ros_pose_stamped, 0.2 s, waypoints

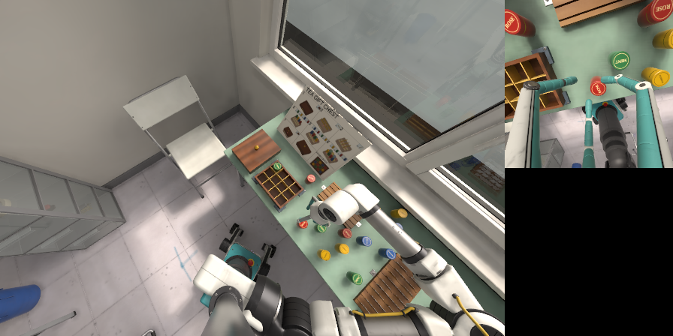R 446 -164 103, 1 1 -100, -93 -36 -1, 55, tips 0 -34 200, 30 17 199, -30 17 199. Base. Camera 259 21 906, 31 18 -93, 49 -87 -1
pose: {position: {x: 0.4455, y: -0.1637, z: 0.1026}, orientation: {x: -0.826, y: 0.564, z: -0.001, w: 0.005}}
gripper: {position: 0.0553}
thumb: {thumb_x: 0.0000, thumb_y: -0.0338, thumb_z: 0.1996}
index: {index_x: 0.0296, index_y: 0.0174, index_z: 0.1992}
middle: {middle_x: -0.0295, middle_y: 0.0169, middle_z: 0.1994}
base: {forward: 0.0000, left: 0.0000, turn_left: 0.000}

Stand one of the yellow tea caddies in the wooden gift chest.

pose: {position: {x: 0.4033, y: -0.2200, z: 0.1024}, orientation: {x: -0.826, y: 0.563, z: 0.001, w: 0.000}}
index: {index_x: 0.0298, index_y: 0.0175, index_z: 0.1992}
middle: {middle_x: -0.0296, middle_y: 0.0169, middle_z: 0.1993}
base: {forward: 0.0001, left: 0.0001, turn_left: 0.000}
